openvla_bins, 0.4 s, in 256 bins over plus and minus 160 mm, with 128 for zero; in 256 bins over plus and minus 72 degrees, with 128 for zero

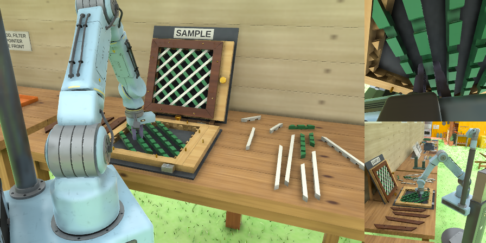R -181 57 1147, 0 92 39, 90 -17 39, 15. Base. Camera 524, 0 -93 -37

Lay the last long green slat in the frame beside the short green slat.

128 137 132 128 128 128 1 128 128 128
